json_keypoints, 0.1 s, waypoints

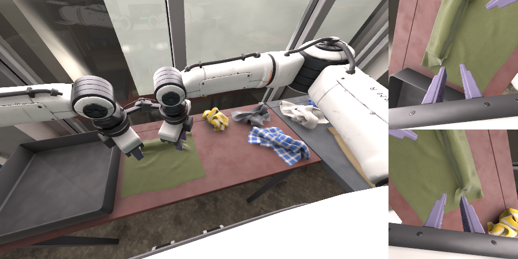R 433 -41 881, 16 -5 -99, 85 -51 17, 33. L 429 120 882, 17 4 -98, -84 -51 -17, 33. Base. Head -14 49. Camera 146 -19 1278, 64 -16 -75, -25 -97 0
{"right": {"points": [413.0, -35.3, 999.0, 410.3, -27.7, 876.4, 455.1, -54.5, 885.2]}, "left": {"points": [409.0, 114.5, 999.7, 407.1, 106.3, 877.1, 451.4, 133.2, 885.9]}, "base": [0.0, 0.0, 0.000], "head": [-0.248, 0.851]}

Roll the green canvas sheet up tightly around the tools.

{"right": {"points": [404.6, -39.6, 999.9, 400.6, -28.6, 877.5, 441.4, -61.6, 884.7]}, "left": {"points": [399.5, 116.6, 1000.2, 395.0, 105.7, 877.9, 435.4, 138.6, 884.8]}, "head": [-0.260, 0.844]}
